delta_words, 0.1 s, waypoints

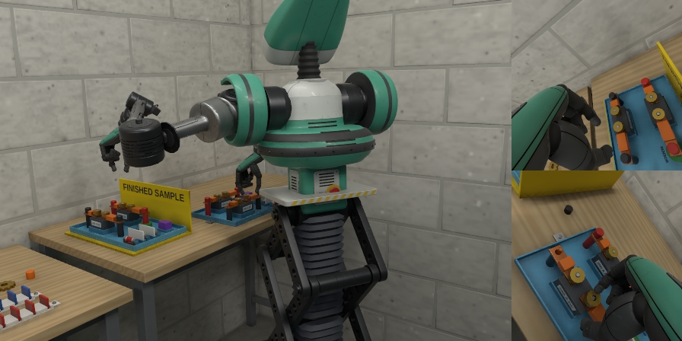R -32 409 1642, 11 99 -2, -97 11 22, 23, tips 15 21 124, 14 75 126, 6 43 74, -10 40 66, -21 39 60. L -427 277 1449, 0 100 0, 92 0 -40, 17, tips 15 -24 124, 15 -69 125, 7 -44 74, -10 -40 66, -22 -39 59. Base. Camera 502, -1 20 98, 100 3 0

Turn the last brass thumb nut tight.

R right 3 down 4 away 2 ccw 19 close 3t500500500i501495499m500500500r500500500l500500500 L right 1 open 1t500500500i500500501m499500500r500500500l500500500
